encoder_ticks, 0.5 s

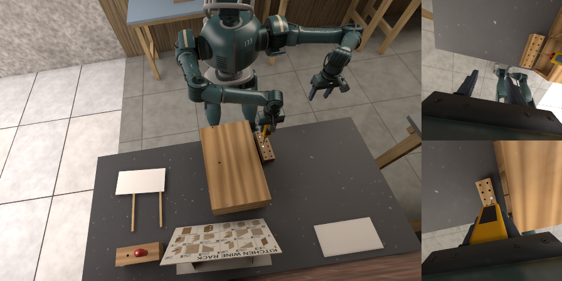R joints 100 -4 -98 73 -78 84 76, 449 96 221, 1 0 -100, -1 -100 0, 42. L joints 100 73 -79 115 -78 106 45, 377 332 314, 1 -2 -100, 1 -100 2, 58. Torso joints 428. Base. Camera 955 -166 1105, -49 -1 -87, 13 99 -8
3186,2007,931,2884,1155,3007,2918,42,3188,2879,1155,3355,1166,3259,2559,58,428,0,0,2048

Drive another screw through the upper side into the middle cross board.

3170,2004,921,2867,1145,2996,2904,32,3188,2879,1155,3355,1166,3259,2559,58,428,0,0,2048
